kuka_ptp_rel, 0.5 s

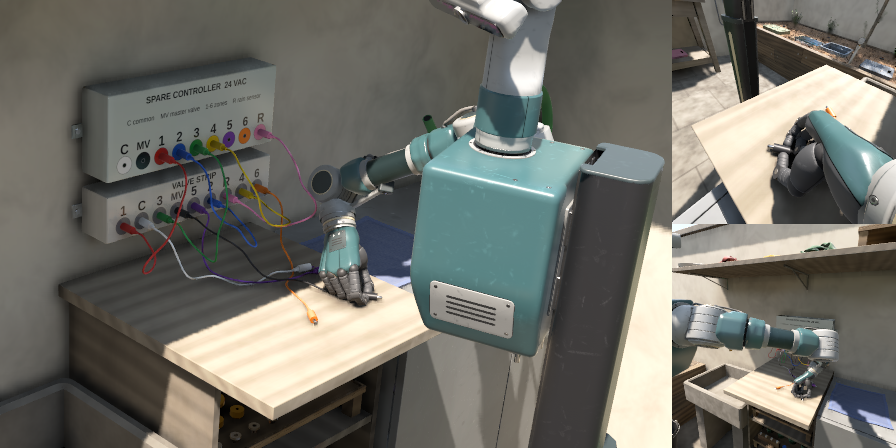R joints 64 68 -94 68 123 -94 -99, 349 -409 -5, -46 -8 -88, -19 98 1, 2, tips 19 35 105, 19 59 106, 6 44 67, -9 40 60, -21 39 54. Torso joints 728. Base. Camera -255 1251 864, 35 -86 -38, -91 -41 9

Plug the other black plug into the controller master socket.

PTP_REL {A1 0.10, A2 0.02, A3 0.11, A4 0.09, A5 -0.03, A6 -0.14, A7 0.16}
GRIP(0.0)
SET_thumb({thumb_x 0.3, thumb_y 6.2, thumb_z -3.0})
SET_index({index_x 0.9, index_y -5.0, index_z -2.1})
SET_middle({middle_x 0.0, middle_y 1.1, middle_z -2.9})
SET_ring({ring_x -0.8, ring_y 1.3, ring_z -2.6})
SET_little({little_x -0.3, little_y 1.1, little_z -2.0})
